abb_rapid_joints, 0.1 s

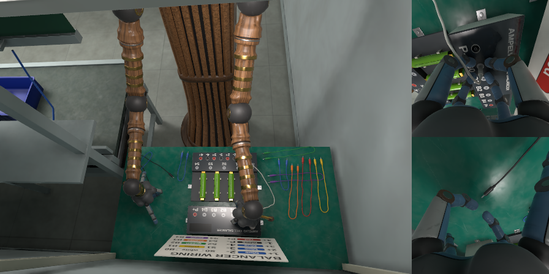R joints 25 25 -32 65 13 -86 -107, 703 -295 54, 0 0 -100, -36 93 0, 21, tips 0 -20 163, 146 0 157, 0 20 163, -140 0 163. L joints -13 38 29 50 -12 -86 -157, 785 220 107, -2 -11 -99, 83 55 -7, 35, tips 0 28 179, 28 0 179, 0 -27 179, -28 0 179. Torso joints 623. Base. Camera 927 174 1466, -39 -11 -92, -5 99 -10
T_ROB_R: MoveAbsJ [24.7,24.7,-31.9,64.6,12.7,-85.8,-107.0], vmax, fine, tool0;
T_ROB_R: g_MoveTo 20.7;
T_ROB_R: Set_thumb [0.0,-20.0,162.9];
T_ROB_R: Set_index [146.1,0.0,157.5];
T_ROB_R: Set_middle [-0.1,20.2,163.0];
T_ROB_R: Set_ring [-140.1,0.0,162.7];
T_ROB_L: MoveAbsJ [-12.6,38.0,29.5,50.0,-11.8,-86.3,-156.7], vmax, fine, tool0;
T_ROB_L: g_MoveTo 35.2;
T_ROB_L: Set_thumb [0.0,27.6,179.0];
T_ROB_L: Set_index [27.9,-0.1,179.0];
T_ROB_L: Set_middle [-0.4,-27.3,179.1];
T_ROB_L: Set_ring [-27.6,0.2,179.1];
Set_torso [622.9];
Set_base [0.0,0.0,0.0];

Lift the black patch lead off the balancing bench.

T_ROB_R: MoveAbsJ [24.6,24.8,-31.9,64.4,12.7,-85.7,-106.9], vmax, fine, tool0;
T_ROB_R: g_MoveTo 20.8;
T_ROB_R: Set_thumb [0.0,-20.7,163.0];
T_ROB_R: Set_index [146.6,-0.2,156.9];
T_ROB_R: Set_middle [0.1,20.2,162.8];
T_ROB_R: Set_ring [-145.6,0.0,157.1];
T_ROB_L: MoveAbsJ [-12.6,38.1,29.4,50.1,-11.8,-86.5,-156.7], vmax, fine, tool0;
T_ROB_L: g_MoveTo 35.0;
T_ROB_L: Set_thumb [0.0,27.8,179.3];
T_ROB_L: Set_index [26.9,-0.1,179.0];
T_ROB_L: Set_middle [-0.4,-27.2,179.0];
T_ROB_L: Set_ring [-27.7,0.0,179.2];
Set_base [-0.1,0.0,0.0];
